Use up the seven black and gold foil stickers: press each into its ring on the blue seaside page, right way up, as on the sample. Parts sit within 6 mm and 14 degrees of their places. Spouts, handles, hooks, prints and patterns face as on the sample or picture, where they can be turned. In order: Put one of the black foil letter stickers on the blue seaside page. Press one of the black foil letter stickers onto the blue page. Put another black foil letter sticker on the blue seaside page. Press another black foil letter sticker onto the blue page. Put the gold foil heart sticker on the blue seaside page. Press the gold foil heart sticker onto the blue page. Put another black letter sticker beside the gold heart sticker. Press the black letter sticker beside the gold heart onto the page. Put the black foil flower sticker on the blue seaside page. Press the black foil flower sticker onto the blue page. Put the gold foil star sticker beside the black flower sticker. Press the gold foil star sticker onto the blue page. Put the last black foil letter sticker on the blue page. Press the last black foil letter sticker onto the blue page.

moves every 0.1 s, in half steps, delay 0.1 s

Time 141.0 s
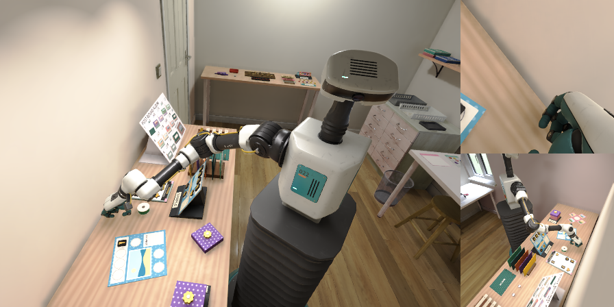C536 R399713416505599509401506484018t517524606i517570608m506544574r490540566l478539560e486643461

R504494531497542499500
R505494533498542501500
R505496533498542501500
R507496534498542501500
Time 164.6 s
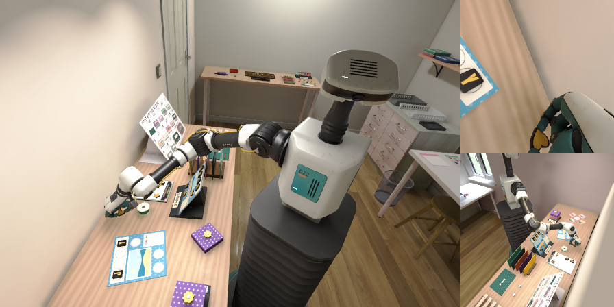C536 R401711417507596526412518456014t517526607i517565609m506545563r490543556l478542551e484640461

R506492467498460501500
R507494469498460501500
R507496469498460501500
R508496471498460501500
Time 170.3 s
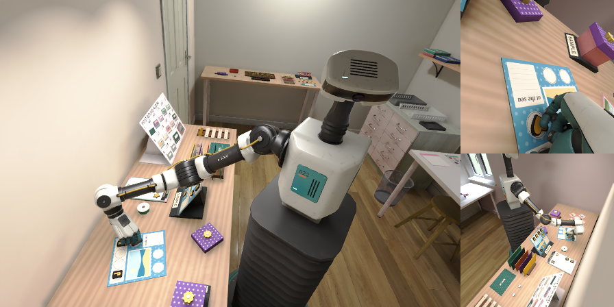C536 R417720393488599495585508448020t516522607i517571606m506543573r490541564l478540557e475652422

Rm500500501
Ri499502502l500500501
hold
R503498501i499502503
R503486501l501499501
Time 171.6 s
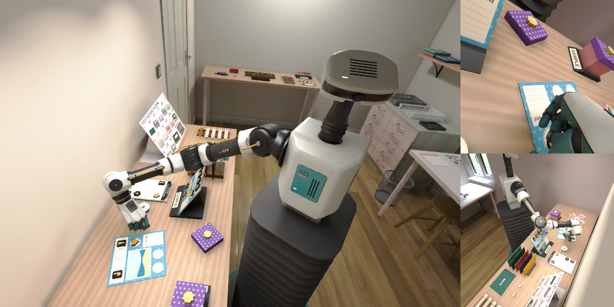C536 R423713406491600500584508447020t516522607i517572608m506543574r490540566l479539560e477647442

R524488523505502496500
R511492511503500497500
hold
hold
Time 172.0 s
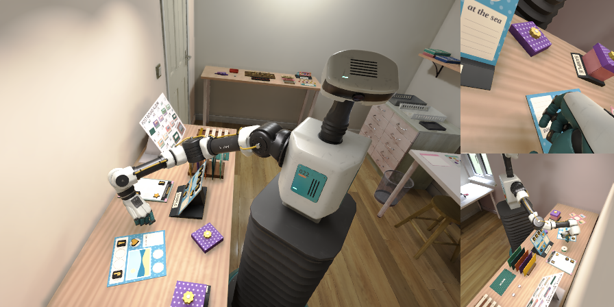C536 R427712411494600502584507446020t516522607i517571608m506543574r490540566l479539560e478643450

hold
R504496500
hold
R503492501
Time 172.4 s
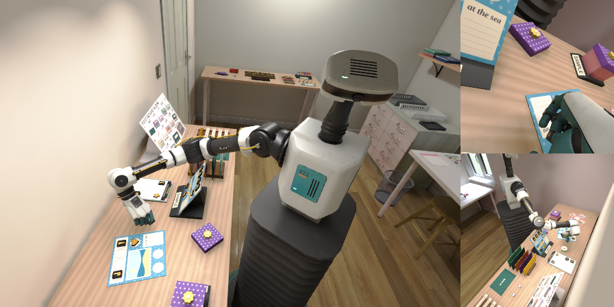C536 R427712411494600502584506446020t516522607i517571608m506543574r490540566l479539560e478643449

R502478499e500486496
R502460499e500468496
R502444499e501454497
R504446500e501456497
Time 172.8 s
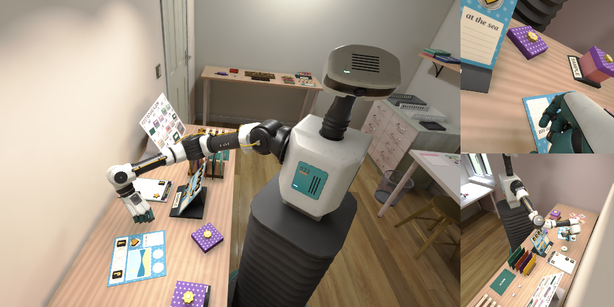C536 R427706411494600502584506446020t516522607i517571608m506543574r490540566l479539560e478640450

R504452500e502460495
R504462500e502468488
R502478499e503480486
Re504494488
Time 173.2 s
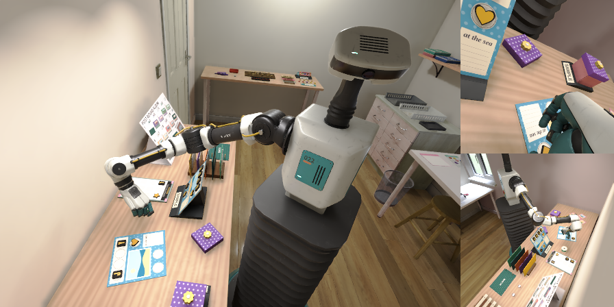C536 R427698411494600502584506446020t516522607i517571608m506543574r490540566l479539560e478631450

hold
hold
hold
hold
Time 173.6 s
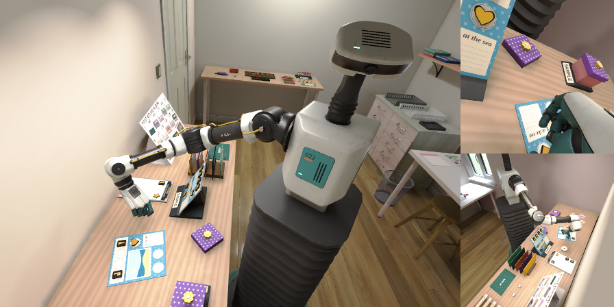C536 R427698411494600502584506446020t516522607i517571608m506543574r490540566l479539560e479630449

R504494499
B497499503
B492496508
B486493514
B481491519
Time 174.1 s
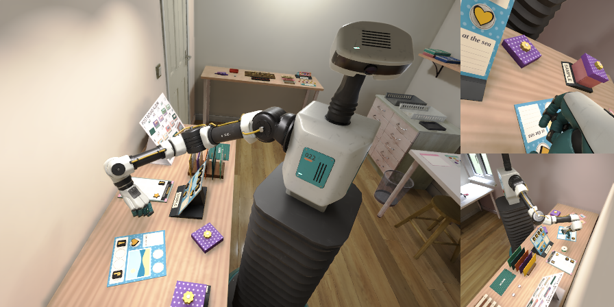C536 R427698410494600503585506447020t516522607i517571608m506543574r490540566l479539560e478630449

B476489523
B471486528
B467484532
B463482537
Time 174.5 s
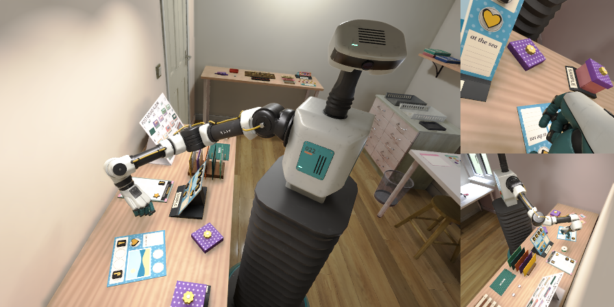C536 R428698411494600502588506452020t516522607i517571608m506543574r490540566l479539560e477630453

B461480539
B458478543
B455477545
B454477546
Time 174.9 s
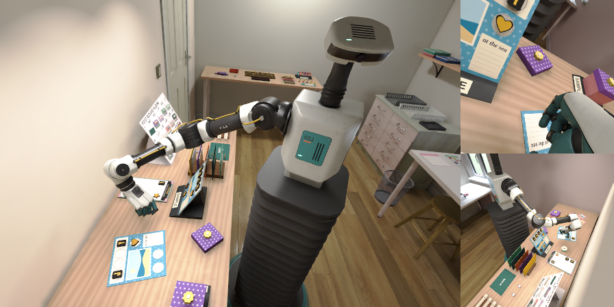C536 R430698411494600501593506463020t516522607i517571608m506543574r490540566l479539560e473630458

B453477547
B453476547
B453476547
B455477545
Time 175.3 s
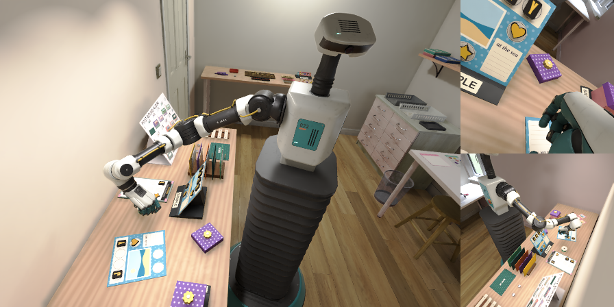C536 R432698412493600500597506476020t516522607i517571608m506543574r490540566l479539560e468630465

B456478544
B458479542
B461481539
B465483535
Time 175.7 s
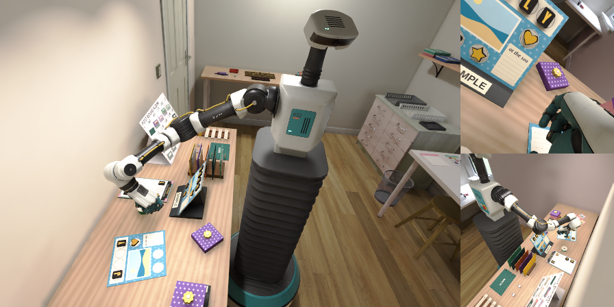C536 R433698414494600499599506488020t516522607i517571608m506543574r490540566l479539560e463630470

B469485531
B473487527
B477489523
B483492517
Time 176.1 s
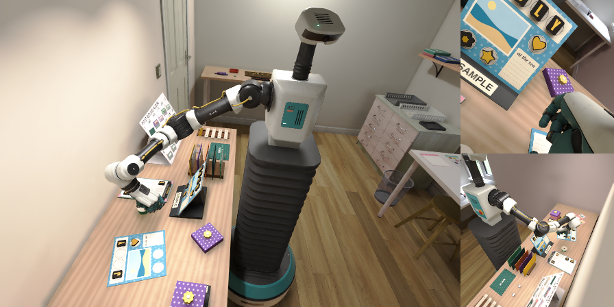C536 R434698415494600499600506497020t516522607i517571608m506543574r490540566l479539560e459630474

B488494511
B493497506
hold
hold
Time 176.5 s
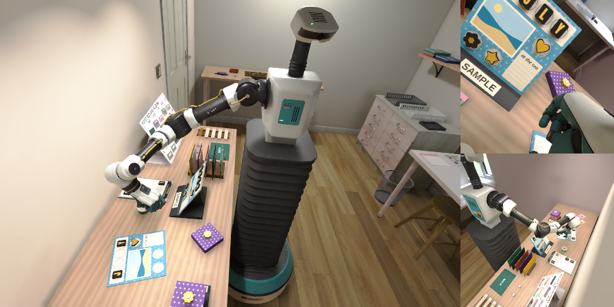C536 R434698415494600498600506501020t516522607i517571608m506543574r490540566l479539560e457630475

hold
hold
hold
R501504523504502499500t500498500i500501500
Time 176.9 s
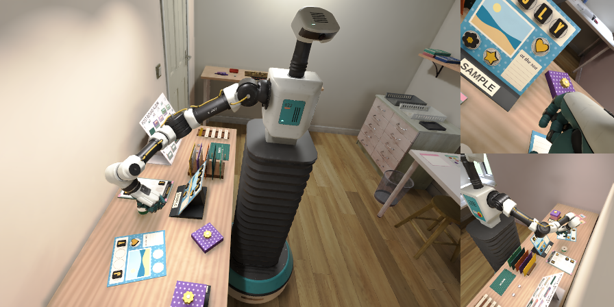C536 R435698415494600499600506501020t516522607i517571608m506543574r490540566l479539560e457630475

R499510546508502499500
R496520575514504497500
R493524589516504496500
R493528600516506496500
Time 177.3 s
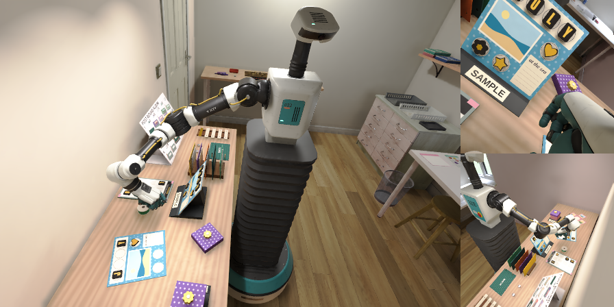C536 R434700423495600504600505500022t516521607i517572608m506543574r490540566l479539560e455628480

R493528600514506497500
R493528600514504497500
R493528600514504497500
R494526602514504497500
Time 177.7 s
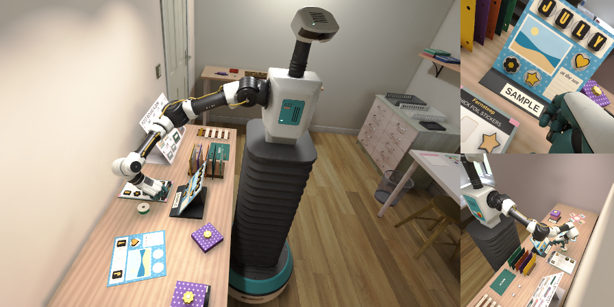C536 R432707443498599514600502497022t516521607i517572608m506543574r490540566l479539560e453622488

R494526602512504497500
R495526599510502498500
R494524597510502498500
R498518581508502499500
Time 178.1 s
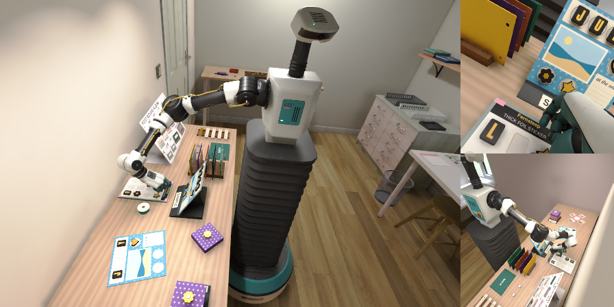C536 R431713464501598522600501494022t516521607i517572608m506543574r490540566l479539560e452618494

R500514560
R502506532
R502498510502500499500
hold
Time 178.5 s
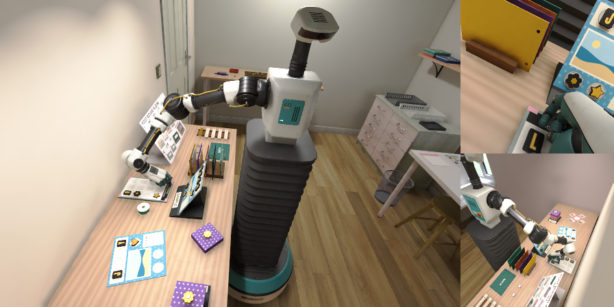C536 R430717477501597525600500493022t516521607i517572608m506543574r490540566l479539560e452618497

hold
R504496499
R506500498
R509506496
